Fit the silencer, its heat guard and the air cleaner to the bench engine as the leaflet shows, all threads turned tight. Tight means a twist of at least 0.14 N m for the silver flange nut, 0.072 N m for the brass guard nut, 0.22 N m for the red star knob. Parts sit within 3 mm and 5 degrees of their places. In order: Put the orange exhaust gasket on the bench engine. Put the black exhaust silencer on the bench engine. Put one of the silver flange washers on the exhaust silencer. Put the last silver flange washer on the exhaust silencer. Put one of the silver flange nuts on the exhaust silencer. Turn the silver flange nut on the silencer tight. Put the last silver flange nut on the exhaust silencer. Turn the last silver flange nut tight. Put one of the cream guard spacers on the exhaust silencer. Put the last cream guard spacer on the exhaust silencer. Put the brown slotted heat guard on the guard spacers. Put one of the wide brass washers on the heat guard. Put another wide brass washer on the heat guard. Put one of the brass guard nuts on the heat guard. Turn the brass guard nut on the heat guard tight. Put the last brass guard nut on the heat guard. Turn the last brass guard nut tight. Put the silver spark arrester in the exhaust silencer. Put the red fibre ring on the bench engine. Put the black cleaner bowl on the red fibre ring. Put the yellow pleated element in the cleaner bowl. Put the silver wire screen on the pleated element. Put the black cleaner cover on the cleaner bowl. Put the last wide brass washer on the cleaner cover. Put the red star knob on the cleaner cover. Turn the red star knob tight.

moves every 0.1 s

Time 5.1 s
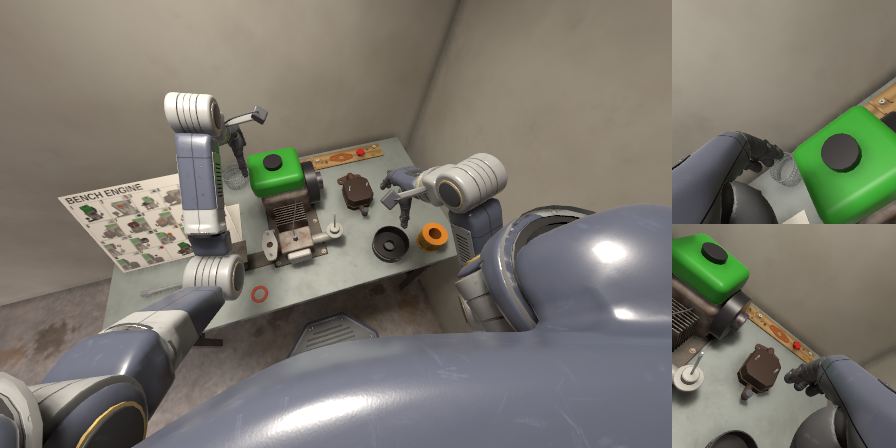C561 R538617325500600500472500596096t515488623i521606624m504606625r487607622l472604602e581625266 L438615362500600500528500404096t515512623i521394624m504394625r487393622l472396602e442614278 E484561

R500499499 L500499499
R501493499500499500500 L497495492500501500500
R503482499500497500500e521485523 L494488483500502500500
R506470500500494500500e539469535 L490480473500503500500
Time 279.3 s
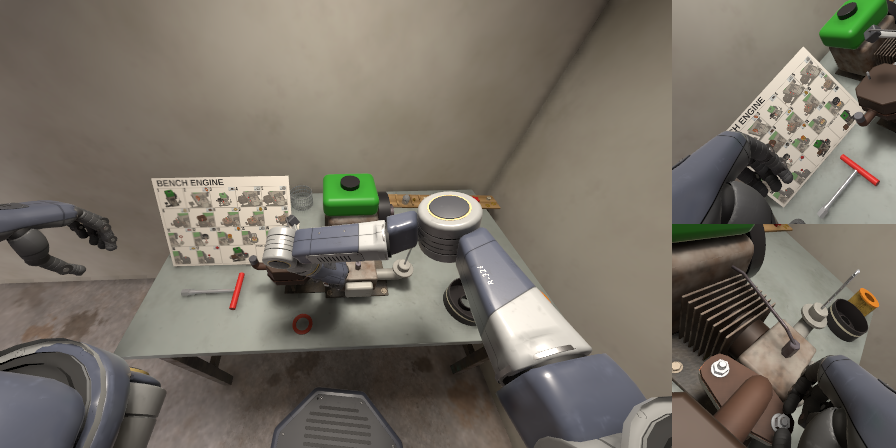C547 R498644328492600505595506531006t517531605i518562607m507543570r490540562l479540555e549571311 L399580303501600500475500403035t515478624i521428626m504428625r487427621l472426610e384593238 E505547

R501499499503452493500e507483502
R501499500502450497500t501503501i501497501m500500504r500500504l500499504
R502500500501454499500t501504501e526480502
R502500500501462500500
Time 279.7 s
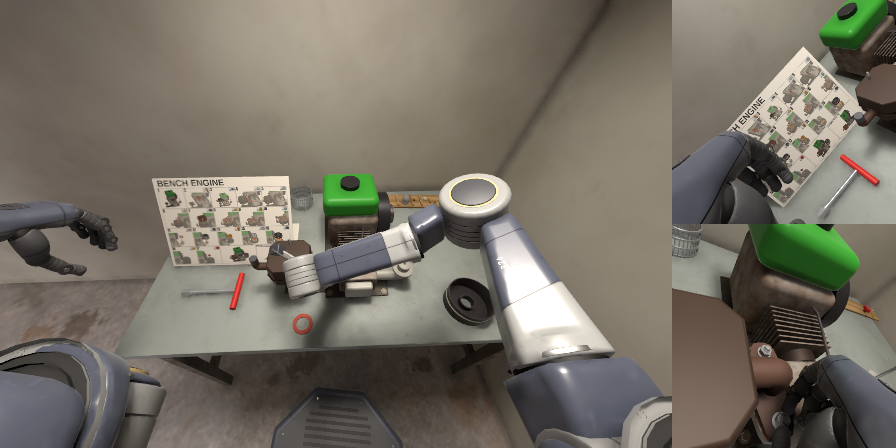C547 R498645328494600503551500586003t518533606i519560608m507543573r490540565l478539559e556563312 L399581303501600500475500403035t515478624i521428626m504428625r487427621l472426610e384594238 E505547

R501499499500477500500t500500499i499499499
R500499499500494500500t500502498i500497497m500500498r500501499l501501499
R500499499500516501500t500505497i501494496m500500497r500500497l501501497e487506501
R500499498500535501500t501506497m500500497
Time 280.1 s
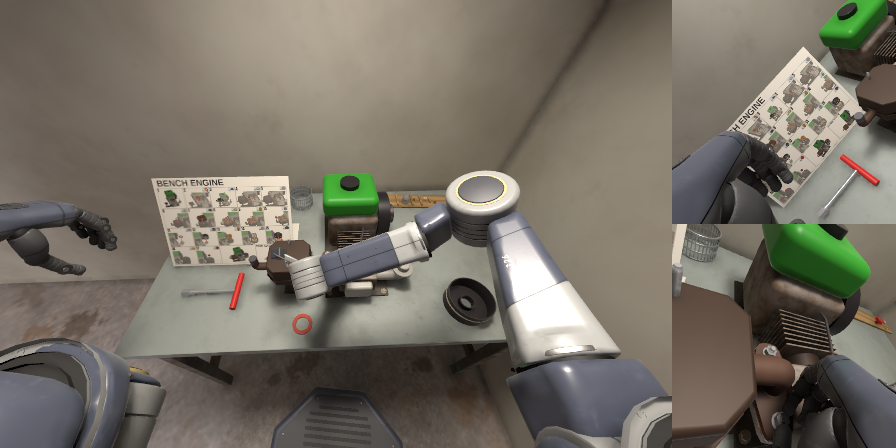C547 R498645328494600503549501587002t517534605i518559607m507543572r490541564l479539558e559562311 L399581303501600500475500403035t515478624i521428626m504428625r487427621l472426610e383594238 E505547

R499499498500545501500t501505498i501494498m500500497r500500497l501500497e470519499
R500499498499548501500t501506498m500500497r500500497l500500498
R500499498497545504500i501493497m500500497l500500498e484518497
R501500499497538507500t501505498i501495497
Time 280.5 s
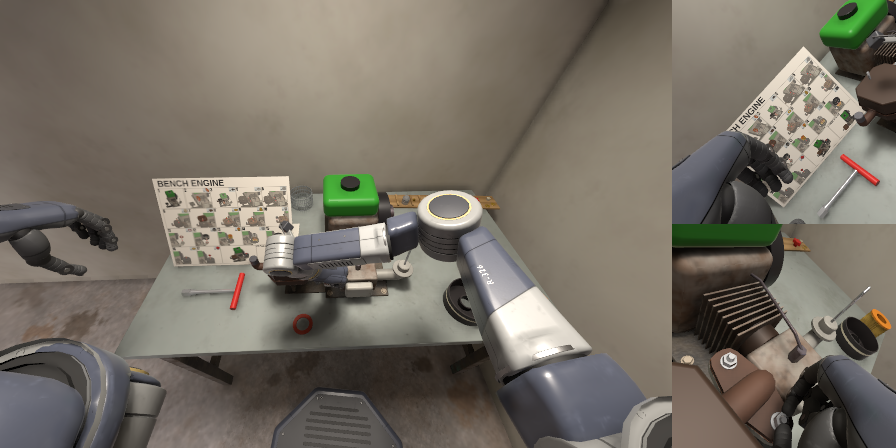C547 R498645327492600505595506530001t517535606i518559608m507543568r491540561l479540555e549571311 L399582303501600500475500403035t515478624i521428626m504428625r487427621l472426610e384595238 E505547

R501500499498526506500t500501499i500498499m500500501r500500501l501500500
R501500499499512503500t500499500i500501500m500500502l500500501
R501500500501487497500t500498500i500503500e497493501
R502500500503464492500t500497501l500500501
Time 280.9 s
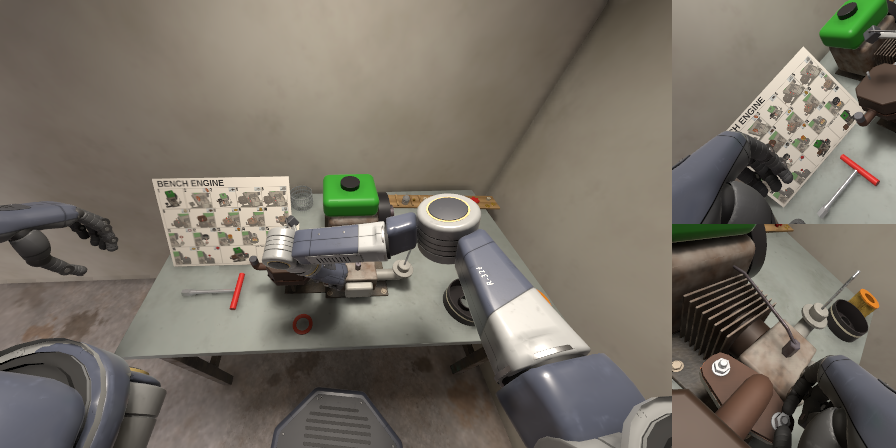C547 R498645327491599505597508523003t517533606i518560608m507543569r491540562l479540555e549572310 L399581303501600500475500403035t515478624i521428626m504428625r487427621l472426610e384594238 E505547

R502499500503452493500t500498500e510480503
R502499500502450497500t501500500i500499500m499500505r499500504l500499504
R502499500501454499500t501503499i500497499m499500504e527481501
R501500499501461500500t501506498i500495498m500500501r500501501l500500501
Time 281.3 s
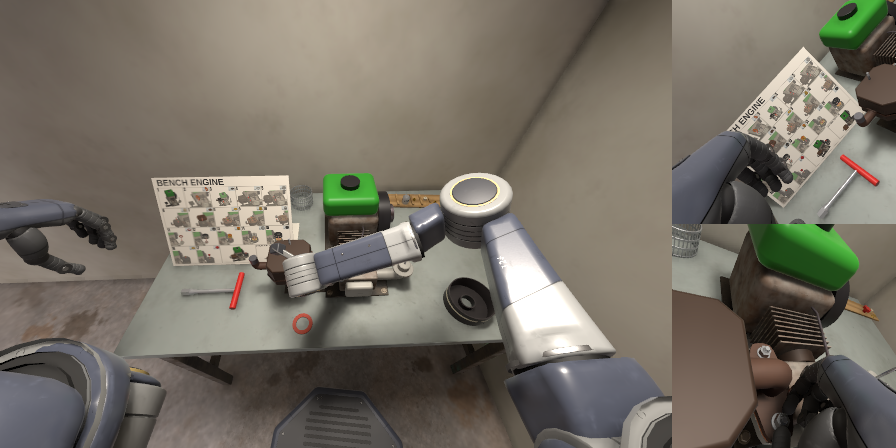C547 R498644328494600503551500586004t517533606i518560607m506543573r490540565l478539559e557564312 L400581303501600500475500403035t515478624i521428626m504428625r487427621l472426610e383594239 E505547

R501500499500477500500t500501500i500499500m500501501r500500501l500500501
R500500499500495500500t500502499i500498499m500501500l501500500
R500499499500517501500t500504498i501495498m500500498r500500498l501501498e487505501
R500499498500535501500t501504498i501496498m500500497l501501497
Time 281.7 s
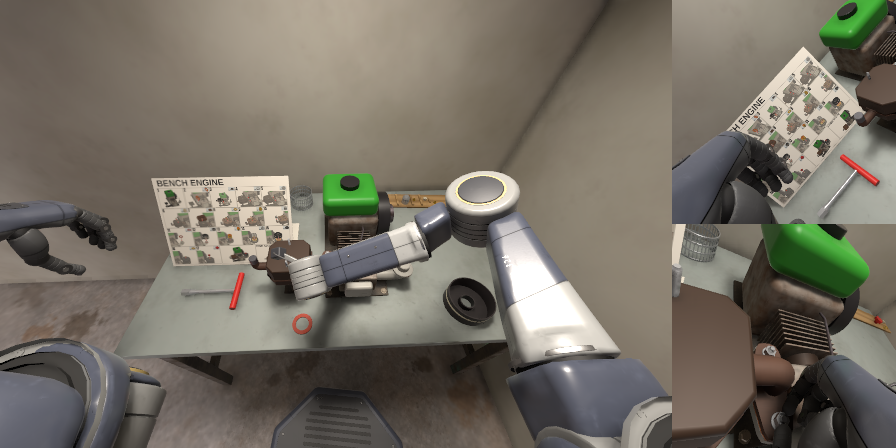C547 R498644328494600503556501583002t517534605i518559607m506544572r490540564l479539558e559562312 L399581303501600500475500403035t515478624i521428626m504428625r487427621l472426610e383594238 E505547

R499500498500545501500i501495498m500500497r500500497e470518499
R500500498499548502500t501505498m500500497r500500497l500500498
R500499499497544504500t501506497i501494497m500500497l500500498
R501500499497538506500t501505498i501496498m500500498e494513498
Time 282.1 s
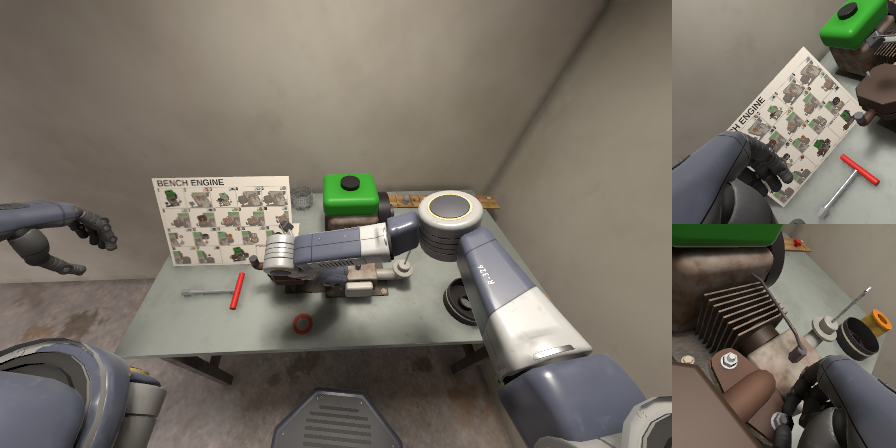C547 R498645327492600505595506531002t517534606i519559607m506544568r490540561l479540555e549571311 L399581303501600500475500403035t515478624i521428626m504428625r487427621l472426610e384594238 E505547

R501500499498527506500t500502499i500499499m500500501r500500501l500500501
Rt500499500i500501500m500500502
R501500500501487497500t500498500i499503500
R501500500503464492500e499488501
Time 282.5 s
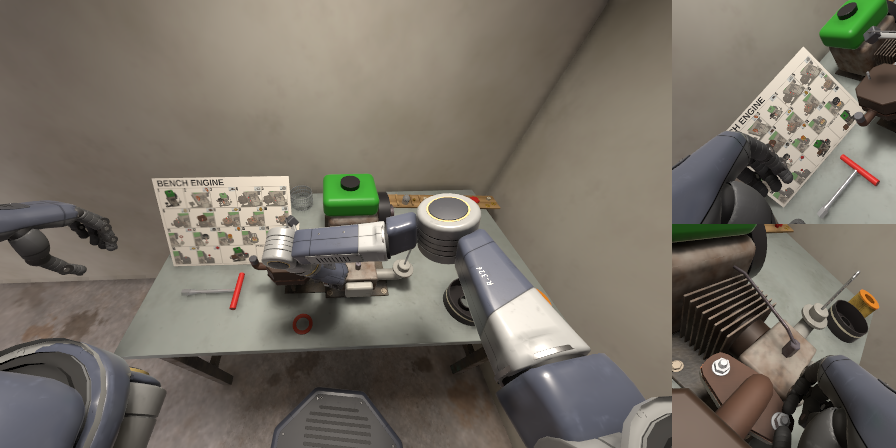C547 R498645328492600505595506531004t517533606i518561607m506544569r490540562l479540556e549572310 L400581303501600500475500403035t515478624i521428626m504428625r487427621l472426610e384594238 E505547

R501499500503453494500
R502499500502450497500t500503501i500497501m500500505r500500504l500499504e521479503
R503500500501454499500t501502500i500499500m500500504l500499503
R502499500501462500500t500500501i500498501m500500504e525484500
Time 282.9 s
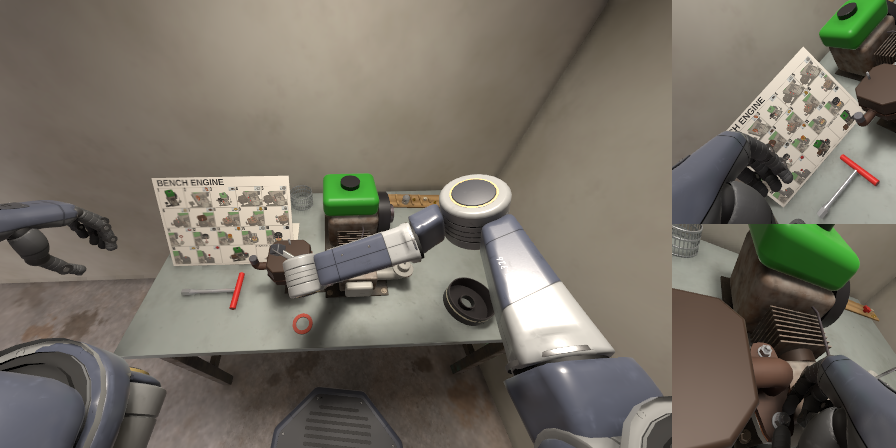C547 R498645328494600503551501586004t517533607i518561608m506543573r490540565l478539559e557564312 L400581303501600500475500403035t515478624i521428626m504428625r487427621l472426610e384594238 E505547

R501499499500477500500t500501499i500499499
R501500499500494500500t501504498i501496498m500500498r500500498l501501499
R500500499500516501500t501505497i501495497m500500497r500500497l501501497
R499499498500535501500t500502499i500498499m500500497e473515500
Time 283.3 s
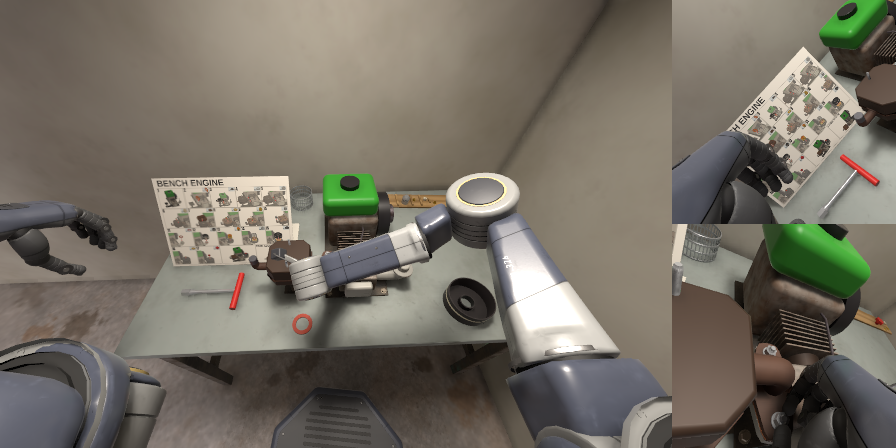C547 R498645328494600503555501584002t517534606i518559607m506543571r490540564l479540557e559563312 L399581303501600500475500403035t515478624i521428626m504428625r487427621l472426610e383594238 E505547

R499499498499546501500t500503499i500498500m500500497r500500497
R499499499499549502500t501504498i501497499m500500497r500500497l500500498e474518498
R501500498498545504500t502505498i501496498m500500497l500500498
R501499499497538506500t502504499i501497499
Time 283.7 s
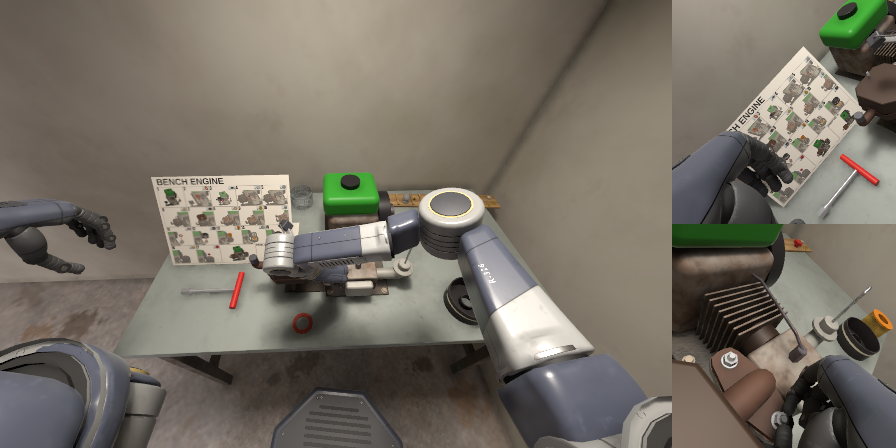C547 R498644327492600505595506531002t517535605i519559607m506543568r490540561l479540555e550570311 L400580303501600500475500403035t515478624i521428626m504428625r487427621l472426610e384593239 E505547

R502499500498527505500t501501500i500499500m500500501r500500501l500500501
R502500499499513503500t500499500i500501500m500500502
R502501499501488497500t500497501i499503500e498494500
R502501500503464492500
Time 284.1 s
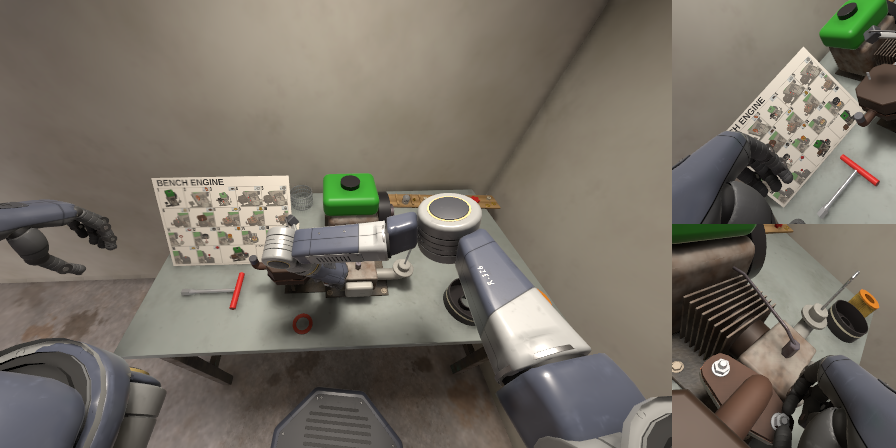C547 R498644328491599505597508523003t517533605i519560607m506543569r491540562l479540556e549572311 L400581303501600500475500403035t515478624i521428626m504428625r487427621l472426610e384594238 E505547

R501500500503453493500t499498500e508482502
R502500500502451497500t501500501i500497501m500500505r500500504l500499504e521478503
R502499500501454499500t501503500i500498500m500500504l500499503
R502499499500461500500t502506498i501496498m500500501r499501501l500500501e527484500
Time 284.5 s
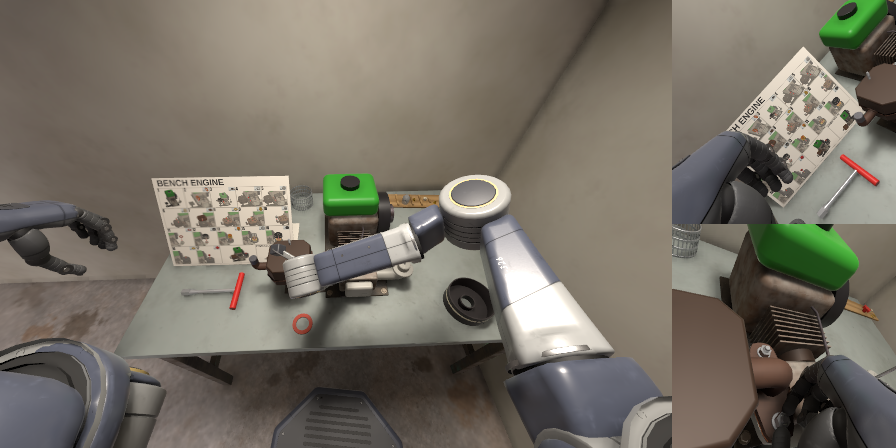C547 R498645328495600503557500582004t517532607i518560608m507543573r491540565l478539559e557564312 L400581303501600500475500403035t515478624i521428626m504428625r487427621l472426610e384594238 E505547

R500499499500477500500t500502500i500499500m500500501r500500501l500500501
R500500499500494500500t500502499i500497499l501500500
R500499499500516501500t500504498i501494498m500500498r500500498l501500498
R500499499500535501500t500506497i501493497m500500497e474516500
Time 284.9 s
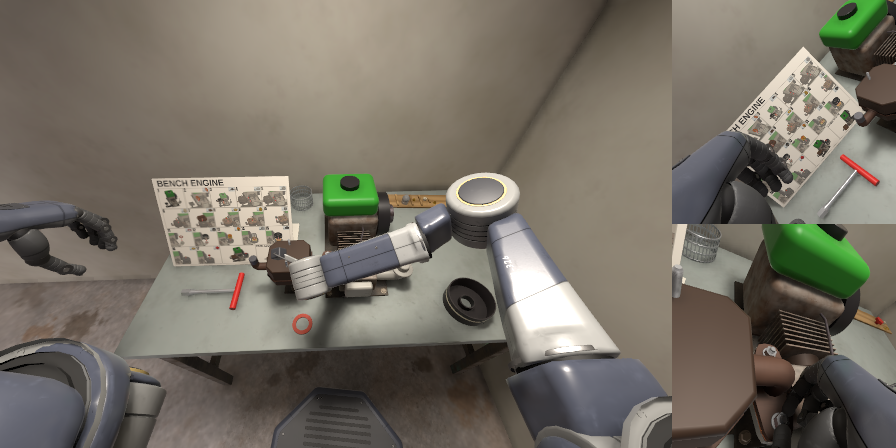C547 R498645328494600503555501583002t517534606i518558607m507543572r490540564l479539558e559563312 L399581303501600500475500403035t515478624i521428626m504428625r487427621l472426610e384594238 E505547

R500500498499545500500t501503498i501496498m500500497
R500500498499548501500t501504498i501496498m500500497r500500497l501500498e474518498
R500500498498545504500t501505498i501495497m500500497l501501498
R500499499497538507500t501504498i501496498m500500498l500500498
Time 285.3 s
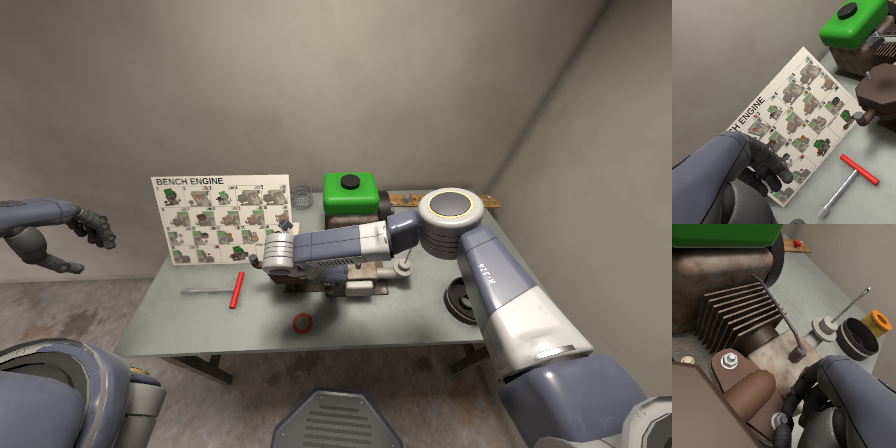C547 R498643328492600505595506530002t517534606i518559607m507543568r490540561l479540555e549570311 L400580303501600500475500403035t515478624i521428626m504428625r487427621l472426610e383593239 E505547

R501499499498526506500t500501499i500498499m500500501r500500501l500500501
R501500499500512503500t500499500i500501500m500500502
R501500500501488497500t500497500i500502500e498493500
R501500500502465492500i500503500r500500501
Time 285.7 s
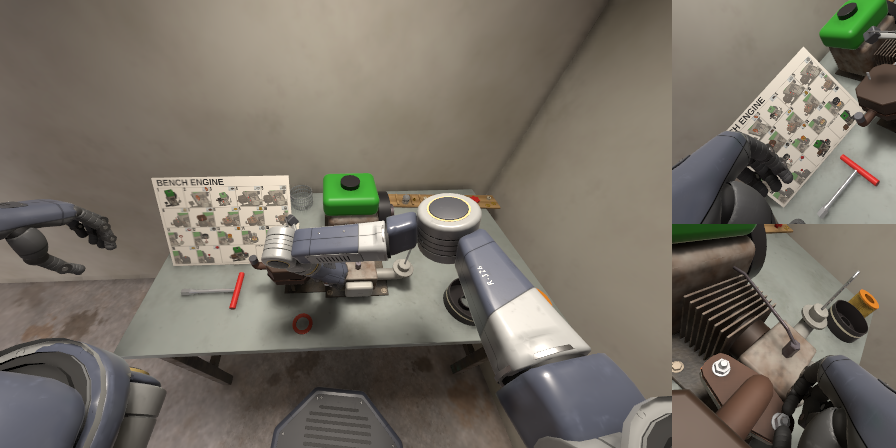C547 R498645328492600505595506531004t517532606i519560607m507543570r490540562l479540556e549573310 L399581303501600500475500403035t515478624i521428626m504428625r487427621l472426610e384594238 E505547

R502500500503453494500e510482502
R502500500502450497500t501504501i500498501m500500504r500500504l500499504
R502499500501454499500t501502500i500498500r500500503l500500503e525480502
R502500499501461500500t501504498i501495498m500501501r500501500l500500501
